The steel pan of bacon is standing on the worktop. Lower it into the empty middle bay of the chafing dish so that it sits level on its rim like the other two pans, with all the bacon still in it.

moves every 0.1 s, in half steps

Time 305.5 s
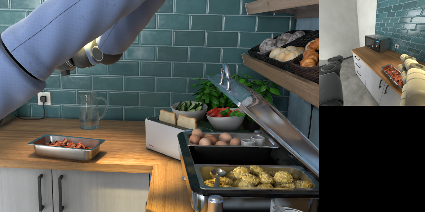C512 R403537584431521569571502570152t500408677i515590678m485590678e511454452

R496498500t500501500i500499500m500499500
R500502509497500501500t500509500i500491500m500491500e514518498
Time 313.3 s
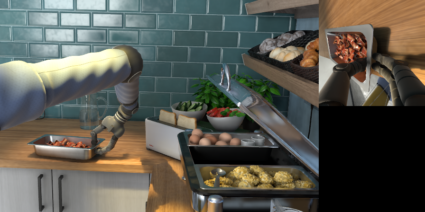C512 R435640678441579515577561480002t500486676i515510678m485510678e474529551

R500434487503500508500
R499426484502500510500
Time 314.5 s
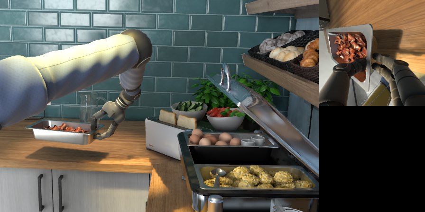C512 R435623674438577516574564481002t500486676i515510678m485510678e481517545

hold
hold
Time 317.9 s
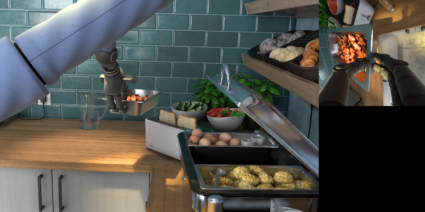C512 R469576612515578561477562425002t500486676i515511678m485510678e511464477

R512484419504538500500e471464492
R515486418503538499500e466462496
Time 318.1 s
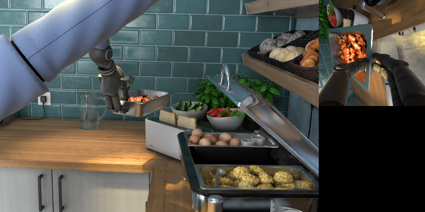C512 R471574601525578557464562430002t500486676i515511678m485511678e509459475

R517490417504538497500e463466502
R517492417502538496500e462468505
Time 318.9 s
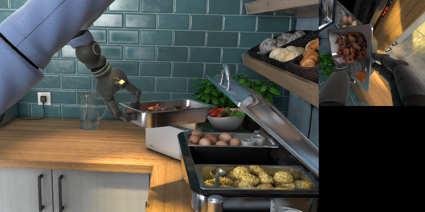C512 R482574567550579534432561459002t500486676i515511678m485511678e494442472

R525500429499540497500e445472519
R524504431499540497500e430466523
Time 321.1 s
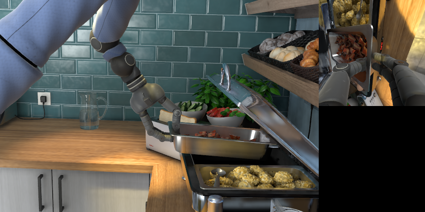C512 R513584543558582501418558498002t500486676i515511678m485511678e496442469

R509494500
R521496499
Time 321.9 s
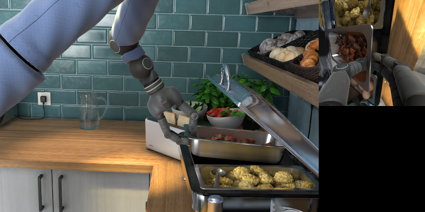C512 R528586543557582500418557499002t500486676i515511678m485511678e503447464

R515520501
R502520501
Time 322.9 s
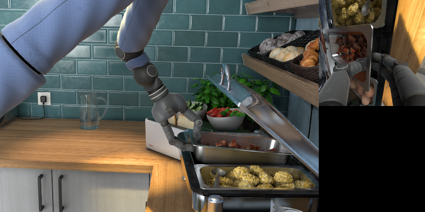C512 R530591543557582500418557499002t500486676i515511678m485511678e506451465

hold
hold
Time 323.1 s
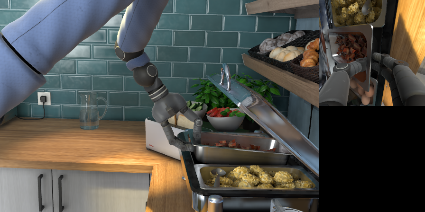C512 R530591543557582500418557499002t500486676i515511678m485511678e506451465

R496498500498498495500
R496502500499498497500
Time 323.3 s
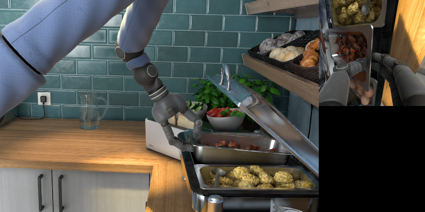C512 R530592543557582500418557498002t500486676i515511678m485511678e506451465

R497506501499500497500e510510494
R498506499499500497500e512512495
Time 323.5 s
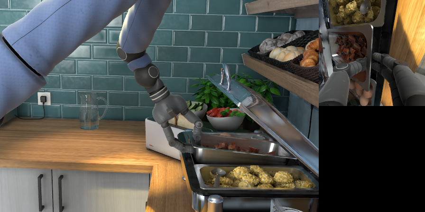C512 R530593543555583500417555498002t500486676i515511678m485511678e507452464

R498506499499500497500e518518496
R497502501501500498500
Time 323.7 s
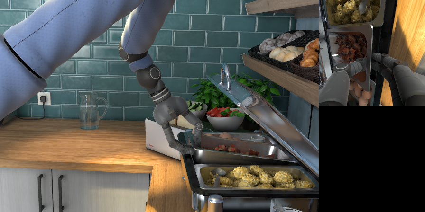C512 R530594543553584500416553498002t500486676i515511678m485511678e509454463

R499500502498500504500e531526480
R499494502500500509500
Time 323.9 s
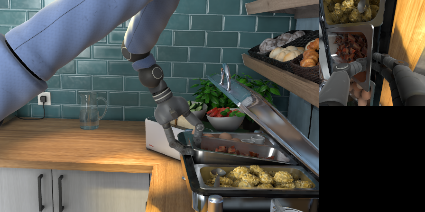C512 R531595544550587500413550498001t500487676i515511678m485511678e511457460

R503494499501502516500
R503496499499500520500
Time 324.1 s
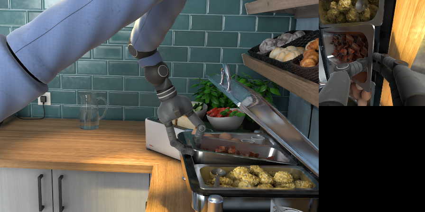C512 R531595543543590500410543499000t500488676i515510678m485510678e514459456

R502496501499500520500
R499496502498500517500
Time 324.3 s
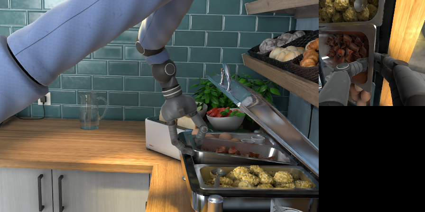C512 R531595543536593500407536498000t500489675i515510678m485510678e517461452

R497494501500500509500t500521488i500481491m500480490
hold
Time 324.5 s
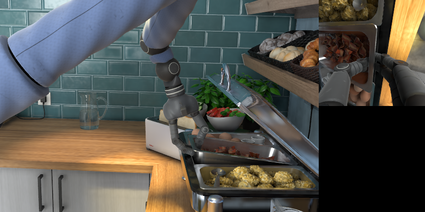C512 R531595543533594499406533498000t500489675i515510678m485510678e518462450

R496494500
hold
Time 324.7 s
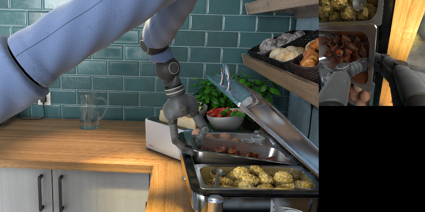C512 R531595543533594500406533498000t500489675i515510678m485510678e518462450

Rt500519490i500484493m500483492
Rt500513493i500488495m500487494
Rt500508496i500493497m500492496
Rt500505498i500495498m500494498
Rt500503499i500497499m500496499
Rt500502499i500498499m500497499
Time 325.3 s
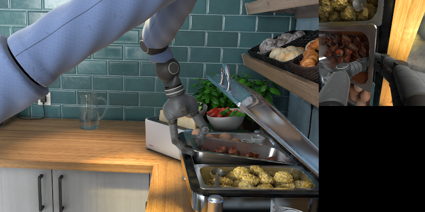C512 R531595543534594500406534498001t500487676i515511678m485511678e518462450

Rt500501499i500498500m500497499
R497496501500500500500i500499500m500498499
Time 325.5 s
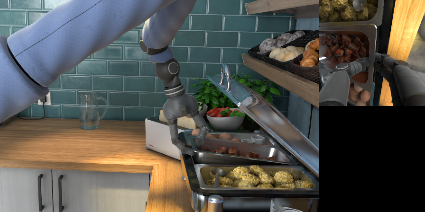C512 R531595543534594500406534498002t500487676i515511678m485511678e518462450

Rt500501500
Rt500500501m500498499
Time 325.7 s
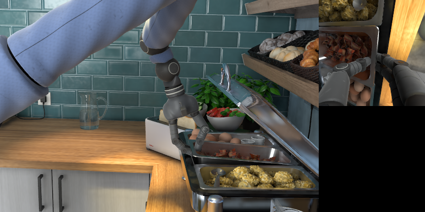C512 R532595544534594500406534498003t500487676i515512679m485511678e518462450

hold
R496498500499500506500i500499500m500499500
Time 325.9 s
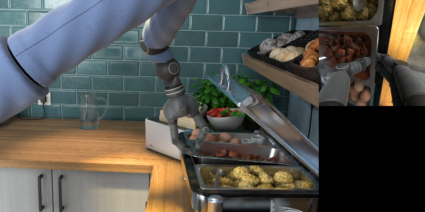C512 R531595544533594500406533498003t500486677i515512679m485511678e518462450

Rt500500499
R498496499t500500499i500501500m500501500
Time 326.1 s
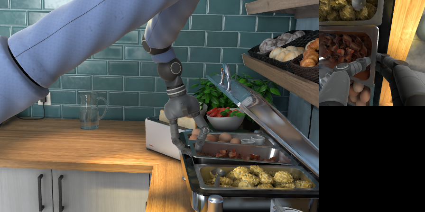C512 R532596544531595499405531498004t500486676i515512679m485512679e518463449

Rt500498499i500502499m500502499
R496494500t500497500i500503500m500503500
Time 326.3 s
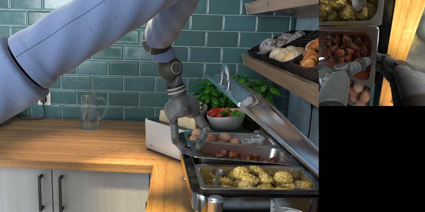C512 R532595543531595499405531498006t500485676i515514679m485514679e518463449

Rt500495500i500504500m500504500
Rt500488500i500514499m500514499
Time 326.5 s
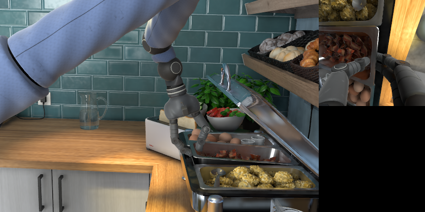C512 R532595543531595499405531498011t500482676i515516679m485516679e518463449

Rt500480500i500524498m500524498
Rt500477501i500526498m500526498
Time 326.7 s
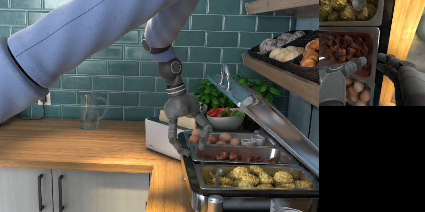C512 R531595544531595499405531498028t500474676i515524677m485524677e518463449

Rt500484500i500529498m500529498
Rt500492500i500524499m500524499
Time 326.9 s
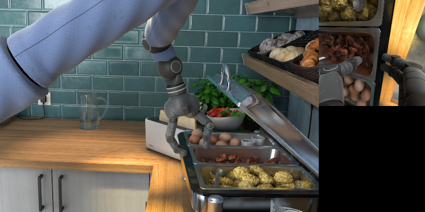C512 R532594544531595500405531498057t500459676i515539675m485539675e518462449

Ri500520500m500521500
Ri500516501m500516501
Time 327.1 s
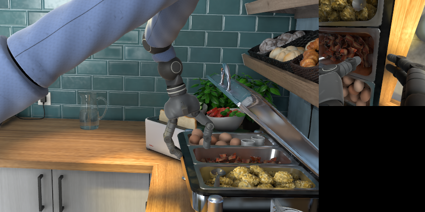C512 R531595543531595499405531498070t500458676i515550676m485551675e518463449

Ri500495502m500494502
R496494500i500488502m500487502
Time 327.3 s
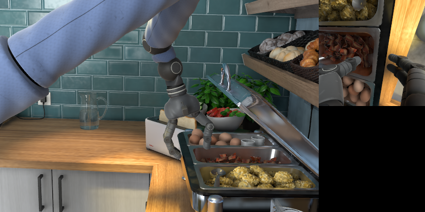C512 R532595544531595499405531498071t500458676i515552677m485552677e518463449

Ri500486502m500486502
R496494500
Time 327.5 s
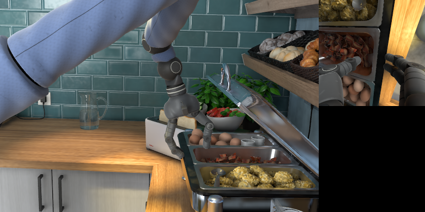C512 R531595543531595499405531498064t500458676i515544678m485544678e518463449

R498494499
Ri500496500m500496500
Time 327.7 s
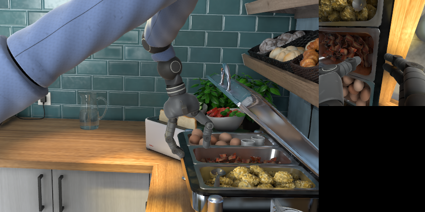C512 R531595543531595499405531498062t500458676i515543678m485543678e518463449

R500496500i500496500m500496500
R497494501i500496500m500496500
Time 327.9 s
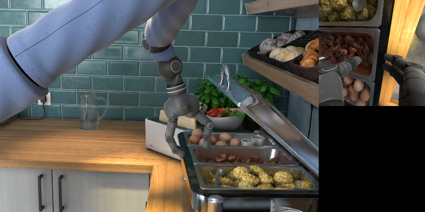C512 R531594543531595499405531498062t500458676i515542678m485542678e518463449

R491482500i500496500m500496500
R482468500501500498500i500496499
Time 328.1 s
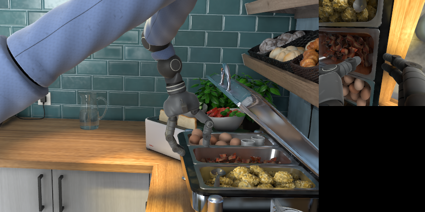C512 R531592543531595499405531498059t500458676i515539678m485539678e518462448

R464448500500500496500i500499500m500499500
R448436501501500494500i500501500m500501500e468458502
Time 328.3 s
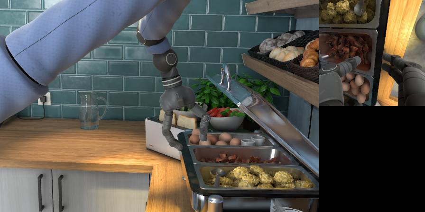C512 R527587543532595500405532498058t500458676i515539678m485539678e516459448

R436432501500500491500i500502500m500502500
R435434501498500490500
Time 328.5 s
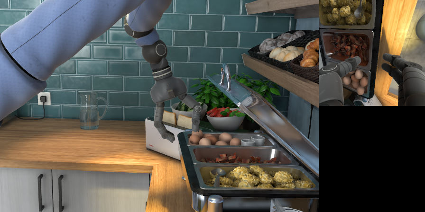C512 R520580543536593500407536498059t500458676i515540678m485540678e511453448

R435436501498500490500
R442442500500500491500
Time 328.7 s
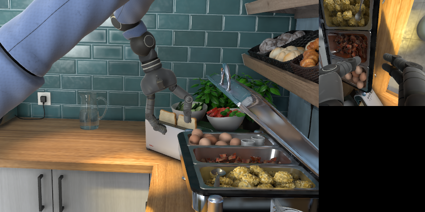C512 R514573543539592500408539498060t500458676i515540678m485540678e507448449

R453454499499500493500e467466508
R467468499498500495500
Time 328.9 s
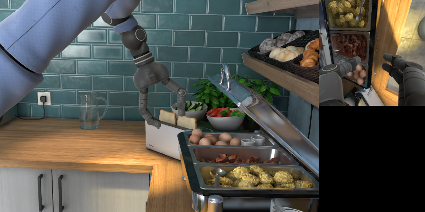C512 R510569543542591500409542498060t500458676i515540678m485540678e503444450

R481482502
hold
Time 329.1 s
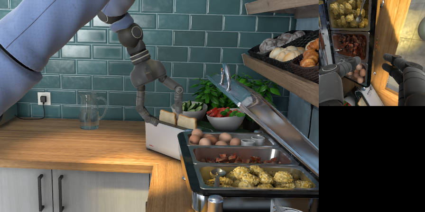C512 R509568543542591500409542498060t500458676i515540678m485540678e501442451

R497498501
hold
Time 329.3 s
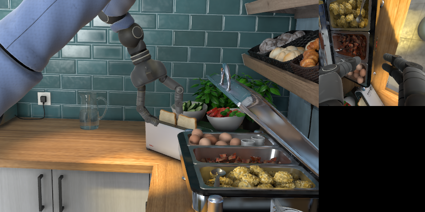C512 R509568543542591500409542498060t500458676i515540678m485540678e501442451

hold
hold
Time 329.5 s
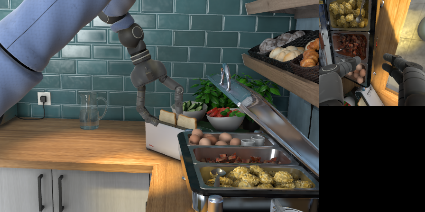C512 R509568543542591500409542498060t500458676i515540678m485540678e501442451

R496496500
R494496499
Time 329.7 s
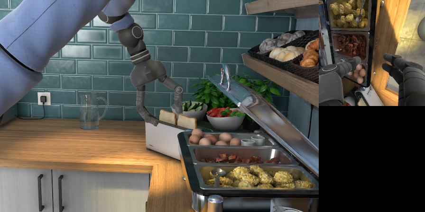C512 R509568543542591500409542498060t500458676i515540678m485540678e501442451

hold
hold
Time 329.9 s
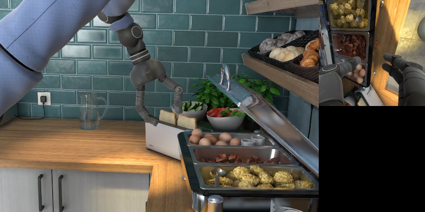C512 R508568543542591500409542498060t500458676i515540678m485540678e501442451

hold
hold
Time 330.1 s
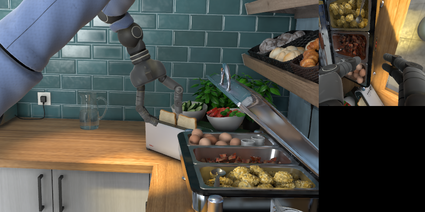C512 R508568543542591500409542498060t500458676i515540678m485540678e501442451

hold
hold
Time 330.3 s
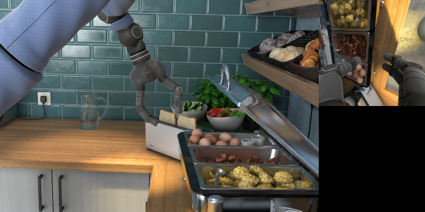C512 R508568543542591500409542498060t500458676i515540678m485540678e501442451

hold
hold
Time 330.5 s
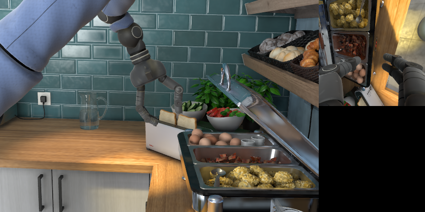C512 R508568543542591500409542498060t500458676i515540678m485540678e501442451

done
